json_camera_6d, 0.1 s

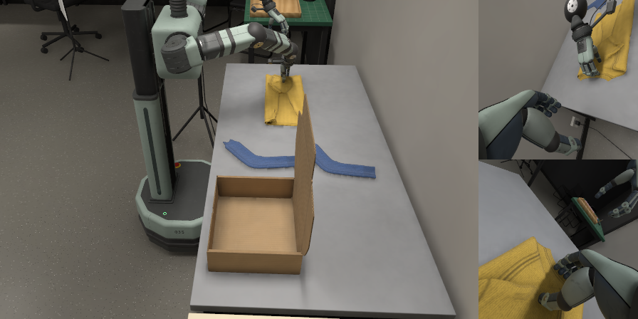R 211 -392 1937, -1 79 62, 4 -62 79, 46, tips 13 10 104, 18 68 106, 4 69 105, -10 69 103. L 186 -626 2019, -1 78 63, -85 -34 41, 60, tips 13 -3 105, 17 -76 105, 4 -75 106, -11 -76 102. Base. Camera 1702, 0 -78 -63
{"right": {"position": [0.211, -0.392, 1.937], "rotation": [-0.999, -0.031, 0.030, 0.043, -0.617, 0.786], "gripper": 0.046, "thumb": [0.013, 0.010, 0.104], "index": [0.018, 0.068, 0.106], "middle": [0.004, 0.069, 0.105], "ring": [-0.010, 0.069, 0.103]}, "left": {"position": [0.186, -0.626, 2.019], "rotation": [-0.534, 0.526, -0.662, -0.845, -0.340, 0.412], "gripper": 0.060, "thumb": [0.013, -0.003, 0.105], "index": [0.017, -0.076, 0.105], "middle": [0.004, -0.075, 0.106], "ring": [-0.011, -0.076, 0.102]}, "base": [0.000, 0.000, 0.000]}

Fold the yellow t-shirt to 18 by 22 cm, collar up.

{"right": {"position": [0.210, -0.387, 1.935], "rotation": [-0.999, -0.033, 0.030, 0.044, -0.621, 0.783], "gripper": 0.044, "thumb": [0.013, 0.012, 0.104], "index": [0.018, 0.067, 0.106], "middle": [0.004, 0.068, 0.105], "ring": [-0.010, 0.066, 0.103]}, "left": {"position": [0.186, -0.626, 2.020], "rotation": [-0.534, 0.526, -0.662, -0.845, -0.340, 0.412], "gripper": 0.060, "thumb": [0.013, -0.003, 0.105], "index": [0.017, -0.075, 0.105], "middle": [0.004, -0.075, 0.106], "ring": [-0.010, -0.076, 0.102]}, "base": [0.000, 0.000, 0.000]}
